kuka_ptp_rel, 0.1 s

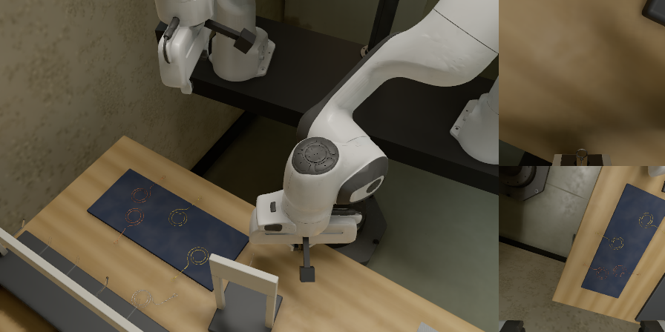R joints -5 -20 20 133 10 64 87, 493 -216 331, 3 5 -100, 97 23 4, 80. L joints 25 32 7 113 -7 35 -118, 583 41 41, 1 0 -100, 44 -90 0, 7. Camera 1012 138 851, -55 -27 -79, -43 90 -1

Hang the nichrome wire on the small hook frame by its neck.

L: PTP_REL {A1 1.71, A2 0.40, A3 -0.95, A4 -1.81, A5 0.94, A6 1.28, A7 6.23}
L: GRIP(4.4)
